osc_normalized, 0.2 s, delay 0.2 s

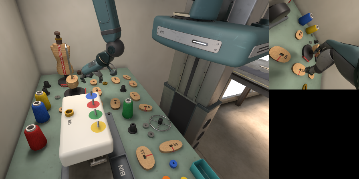R 294 -322 116, -16 -36 -92, 90 -43 1, 43, tips 15 7 124, 15 86 126, 6 44 75. Base. Camera 489 291 478, -52 -66 -54, -82 57 7

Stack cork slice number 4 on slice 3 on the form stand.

[0.000, 0.005, -0.001, 0.001, -0.006, 0.000, 0.10, 0.000, 0.000, 0.000, 0.000, 0.000, 0.000, 0.000, 0.000, 0.000, 0.000, 0.000, 0.000]
